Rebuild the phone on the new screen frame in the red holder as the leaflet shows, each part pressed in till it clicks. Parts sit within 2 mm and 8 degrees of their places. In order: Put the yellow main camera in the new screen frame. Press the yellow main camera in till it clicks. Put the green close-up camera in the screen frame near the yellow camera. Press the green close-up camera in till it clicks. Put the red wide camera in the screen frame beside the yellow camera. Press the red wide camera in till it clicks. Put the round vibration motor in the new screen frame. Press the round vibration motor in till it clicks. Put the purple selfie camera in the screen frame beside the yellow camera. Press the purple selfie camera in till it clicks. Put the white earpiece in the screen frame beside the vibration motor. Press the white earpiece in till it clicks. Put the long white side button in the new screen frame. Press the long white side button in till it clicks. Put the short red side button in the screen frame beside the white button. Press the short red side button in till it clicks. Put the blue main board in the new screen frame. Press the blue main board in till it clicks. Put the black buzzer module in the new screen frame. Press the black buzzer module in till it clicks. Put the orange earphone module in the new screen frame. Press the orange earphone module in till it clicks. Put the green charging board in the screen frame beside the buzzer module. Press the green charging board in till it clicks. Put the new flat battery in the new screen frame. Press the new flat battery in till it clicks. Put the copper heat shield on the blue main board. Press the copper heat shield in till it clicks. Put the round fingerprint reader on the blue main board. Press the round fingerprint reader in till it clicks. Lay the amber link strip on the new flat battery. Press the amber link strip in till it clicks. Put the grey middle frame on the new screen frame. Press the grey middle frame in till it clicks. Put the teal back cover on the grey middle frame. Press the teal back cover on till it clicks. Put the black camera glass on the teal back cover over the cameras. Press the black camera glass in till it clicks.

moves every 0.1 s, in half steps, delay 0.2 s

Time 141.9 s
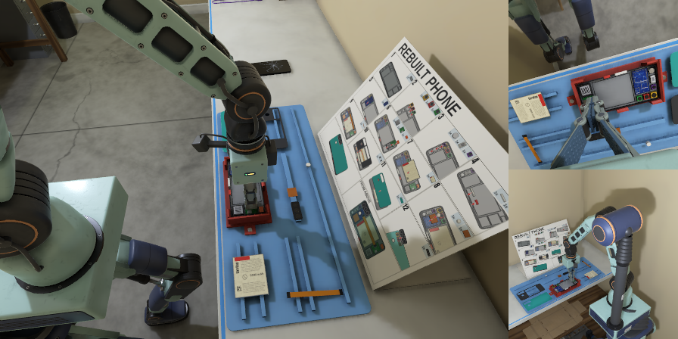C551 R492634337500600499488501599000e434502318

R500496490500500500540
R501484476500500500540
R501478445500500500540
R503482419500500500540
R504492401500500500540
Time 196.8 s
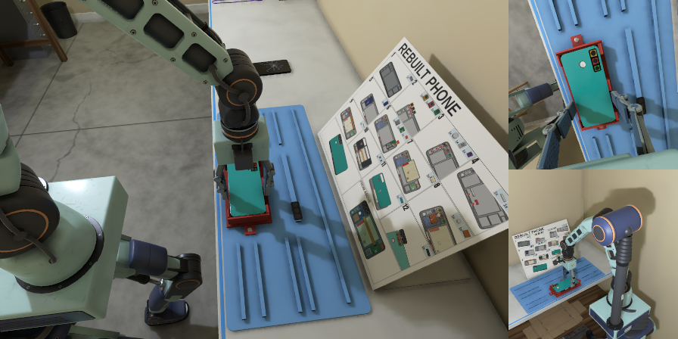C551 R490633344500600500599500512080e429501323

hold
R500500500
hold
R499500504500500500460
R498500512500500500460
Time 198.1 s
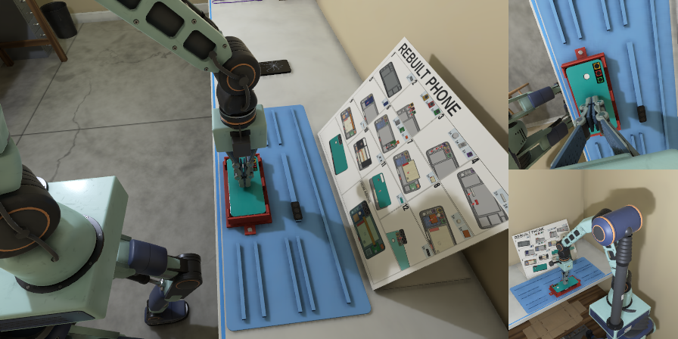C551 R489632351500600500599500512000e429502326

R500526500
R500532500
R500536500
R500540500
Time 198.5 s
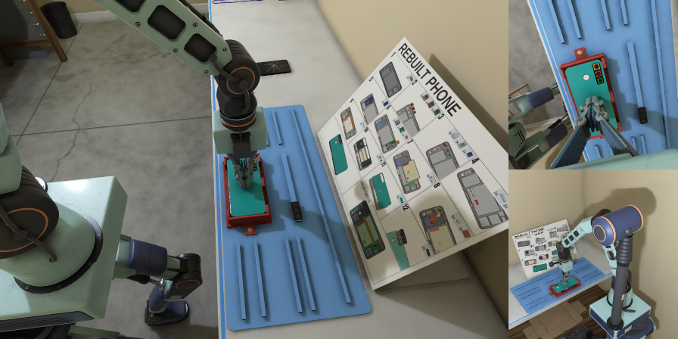C551 R489633351501600500599499512000e431502327

R500542500
hold
R500534500
R498518500
R498512500
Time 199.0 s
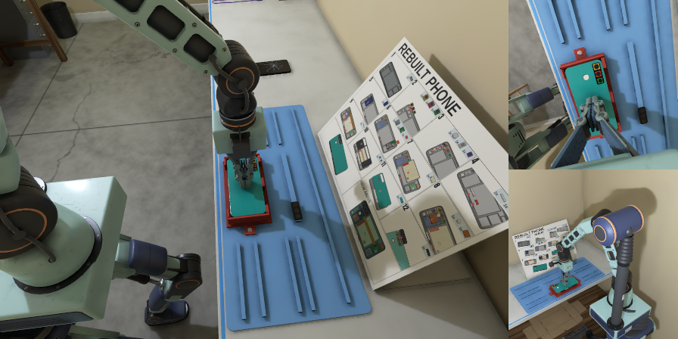C551 R489633351501600500599499512000e431503327

R498510500
hold
hold
R505498495502500500522
R516486491504500501500
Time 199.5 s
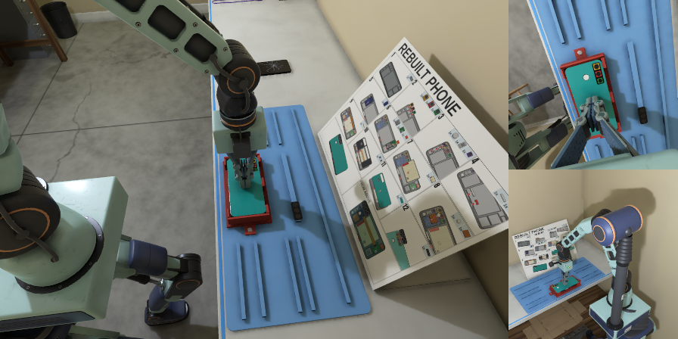C551 R489633351501600500599499512000e430502326

R541482478510500502500
R564484466514500503500
R578492459516500501500
R580500458518500502500
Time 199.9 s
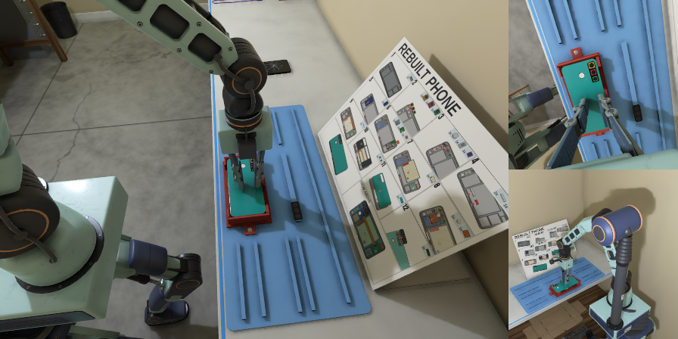C551 R493631349500600503599500512029e431502325

R580508457518500502500
R573516462516500501500
R552520474510500500500
R530518484504500499500
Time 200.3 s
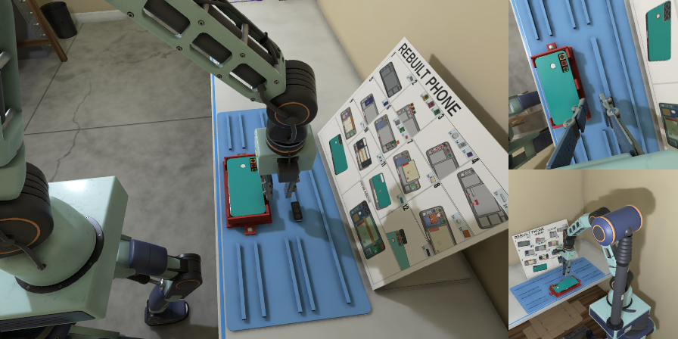C551 R512631338498598517599500512028e447508321

R512512492
hold
hold
R500500500
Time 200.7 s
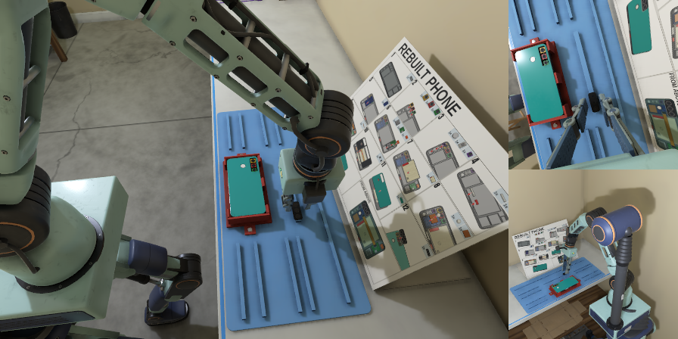C551 R518634335498598521599500512028e451510321

hold
R500506500
R500510502
R500512502
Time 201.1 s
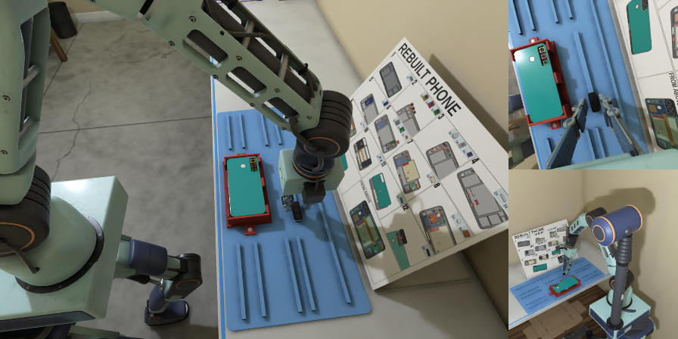C551 R518634335498598520599500512028e451510321

R500512500
R500510500
R500506500
R500504500
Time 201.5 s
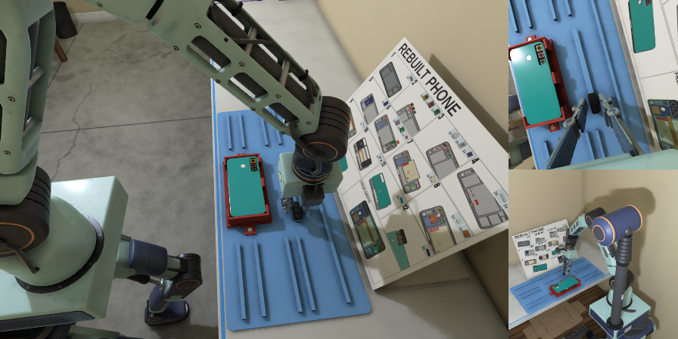C551 R517637335498598520599500512028e452511321

hold
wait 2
R500500500500500500487
hold
hold
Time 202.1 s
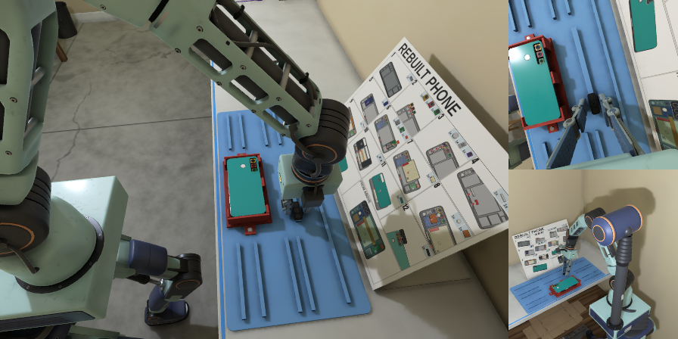C551 R518637335498598520599500512028e453511321

hold
hold
hold
R497480504
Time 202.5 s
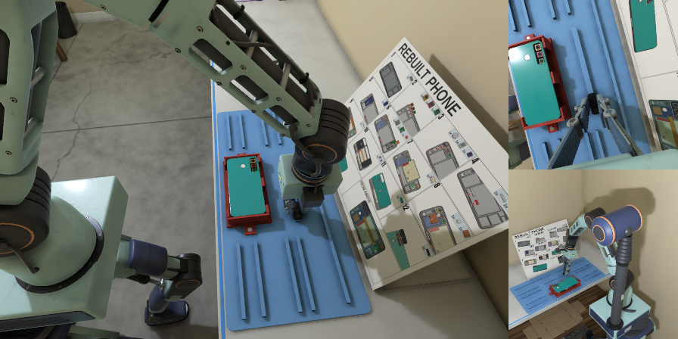C551 R518637335498598520599500512018e453511321

R489462512
R470454537
R450460561
R437472579
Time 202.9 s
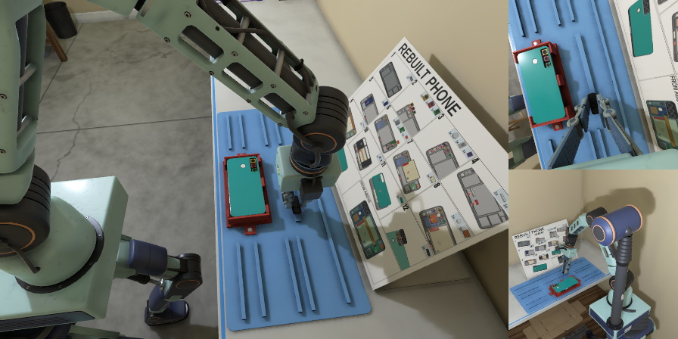C551 R516632337498598520599499512018e450509321

R434486582
R434500580
R437508579
R453516560
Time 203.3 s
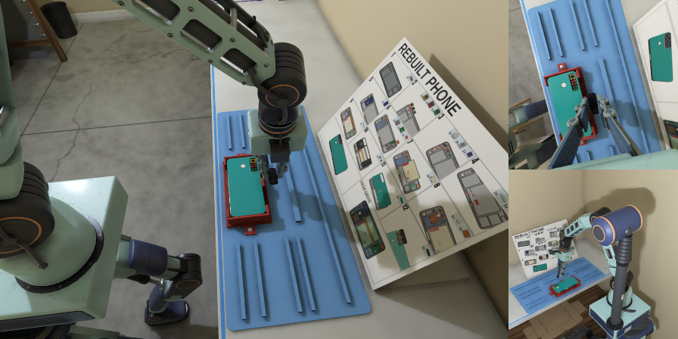C551 R501627356498598520599499512018e436504323

R469518539
R487512516
hold
hold
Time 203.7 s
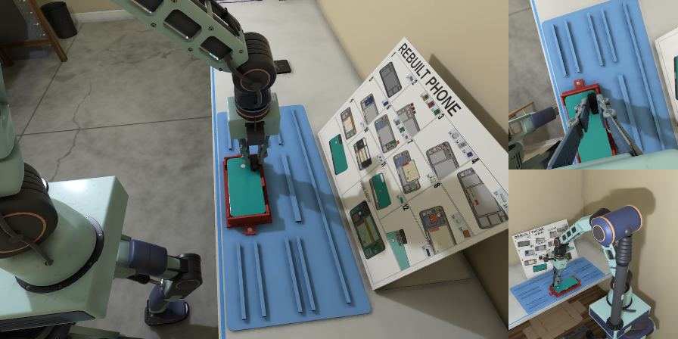C551 R494630366498598520599499512018e434503325

R500500500
hold
R500502500
R500506500
R500506500
R500504500
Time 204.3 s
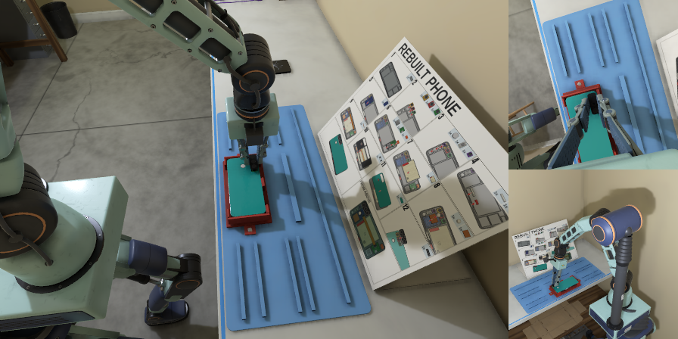C551 R494630366498598521599499512018e434503326

R500504500
R500504500
hold
hold
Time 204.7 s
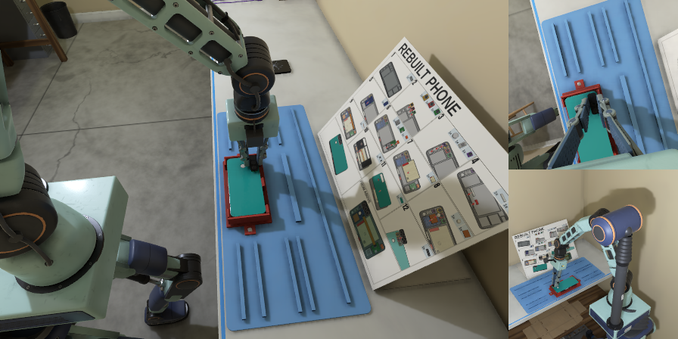C551 R494632366498598521599499512018e435504326

R500500500500500500510
R502500500500500500504
hold
R500500500
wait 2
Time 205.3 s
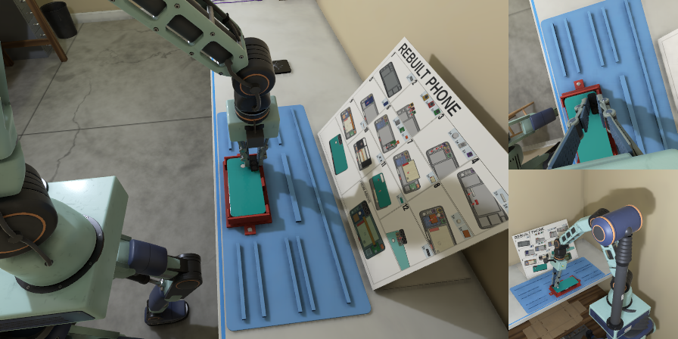C551 R494632366498598521599500512018e435504326

hold
hold
hold
R500496500496500499500
R500492500490500500500
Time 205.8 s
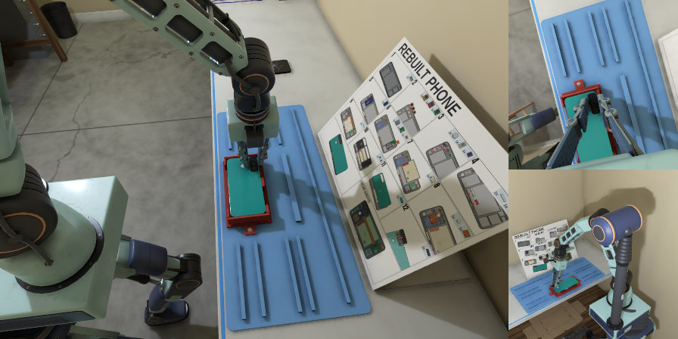C551 R494632366498598521599500512022e435504326

R500494500480500498500
R500498498474500497500
R500500500476500497500
R500500498482500498500
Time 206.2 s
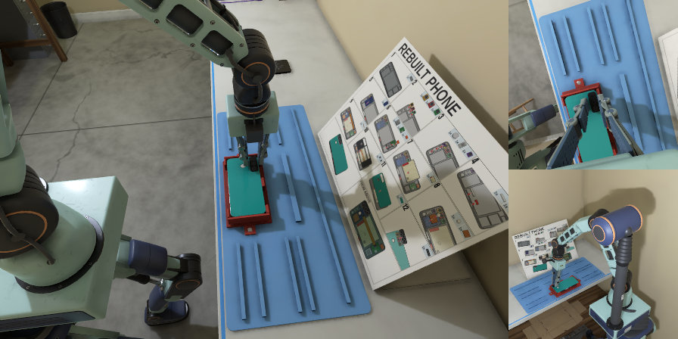C551 R494631365499599510599500512022e434504330

hold
hold
hold
R498502500500500500478
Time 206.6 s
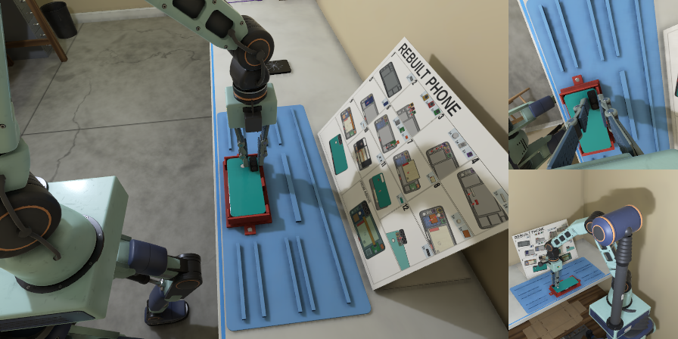C551 R494631365500600500599500512022e433505333

R496506499
R496512499
R498516500
R500516498
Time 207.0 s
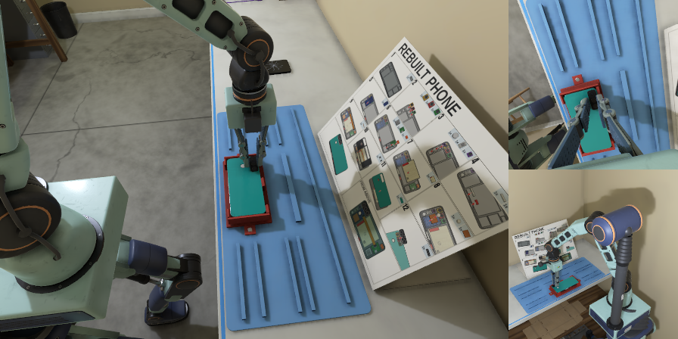C551 R494631365500600500599500512012e433505333

R500516498
R500520498
R500524498
R498528498
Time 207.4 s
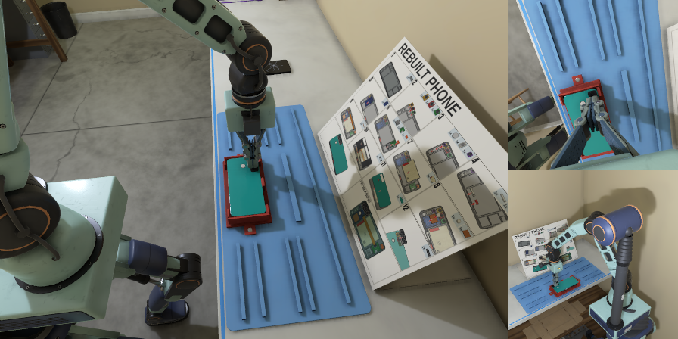C551 R493633365501600500599499512000e434506334

R500528500
hold
hold
R500518498
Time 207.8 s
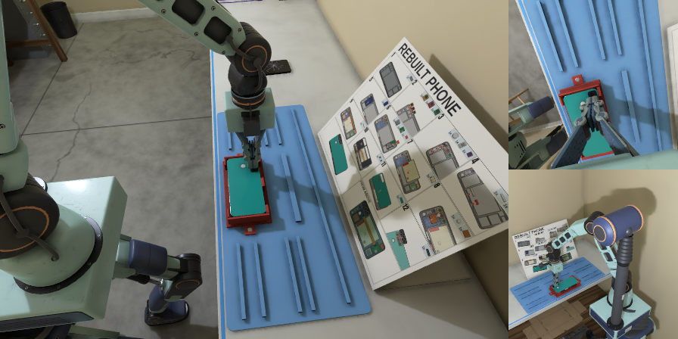C551 R493633365501600500599499512000e434506334

R500508498
R500506498
hold
hold
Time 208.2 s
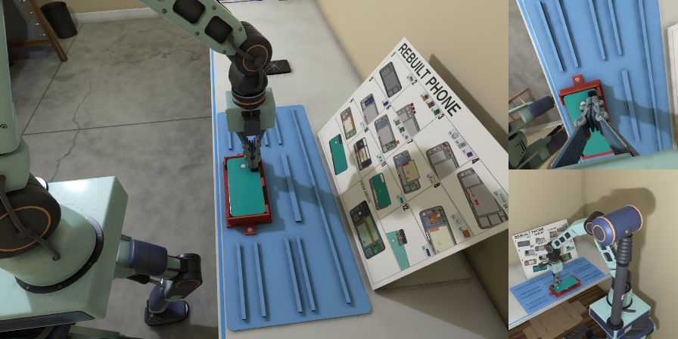C551 R493633365500600500599500512000e434506334

Re495504515
R500508500e486506530
Re482508537
Re480510539
Re479512541
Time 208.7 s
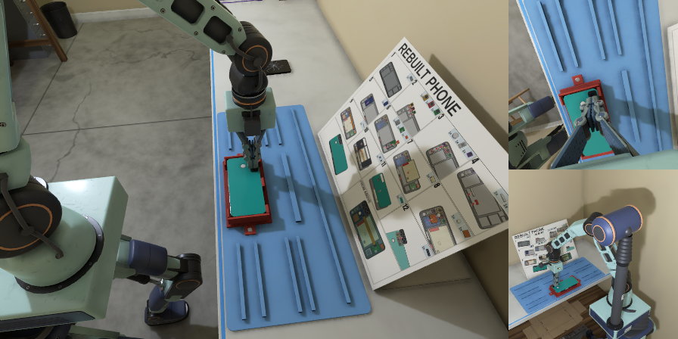C551 R493633365500600500599500512000e432506336

Re477514542
Re476516546
R500510500e476520548
Re475524550
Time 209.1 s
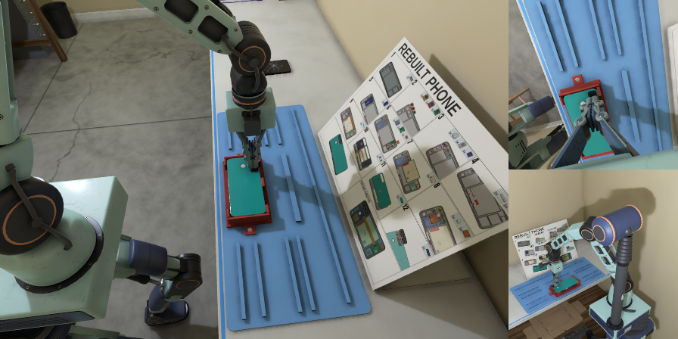C551 R493633365500600500599500512000e428508344

Re473528554
Re472532557
Re473538560
Re473542562
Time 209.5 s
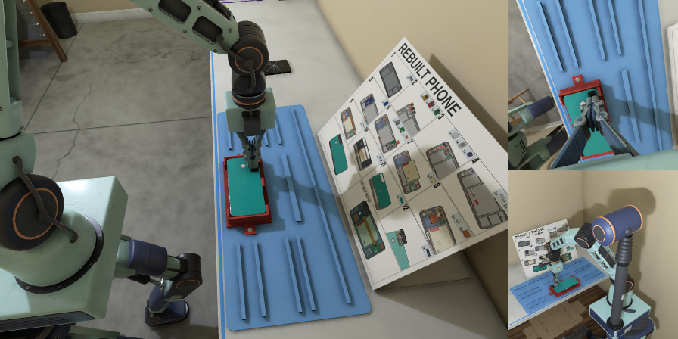C551 R493633365500600500599500512000e422512354

R500510498e473548562
R500510498498500500540e473552560
R500494498498500500540e478534536
R498474498498500500540e480506508
